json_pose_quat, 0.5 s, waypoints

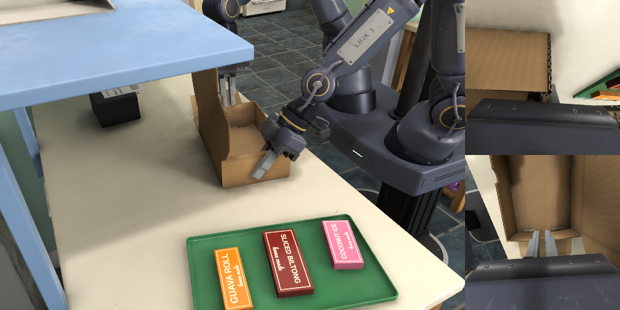R 494 -96 88, 2 20 -98, 99 -12 0, 9. L 524 131 33, 58 -6 -82, 14 99 3, 9. Base. Camera 830 719 542, -32 -75 -58, -92 40 -1
{"right": {"position": [0.494, -0.096, 0.088], "rotation": [0.068, -0.744, -0.661, -0.076], "gripper": 0.009}, "left": {"position": [0.524, 0.131, 0.033], "rotation": [0.304, 0.070, 0.950, -0.007], "gripper": 0.009}, "base": [0.000, 0.000, 0.000]}

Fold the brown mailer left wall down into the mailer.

{"right": {"position": [0.495, -0.097, 0.088], "rotation": [0.067, -0.741, -0.664, -0.079], "gripper": 0.001}, "left": {"position": [0.525, 0.131, 0.022], "rotation": [0.299, 0.072, 0.952, 0.014], "gripper": 0.028}}
